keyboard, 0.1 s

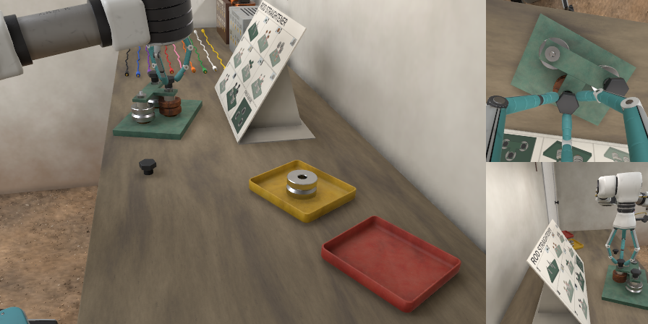R -189 349 1138, 0 100 1, 19 -1 98, 30, tips 0 -21 198, 19 11 200, -18 10 199. Base. Camera 465, 0 46 89, 100 0 0

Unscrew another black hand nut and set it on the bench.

> z3 thumb 0 -1 0 index 2 1 1 middle -1 0 1
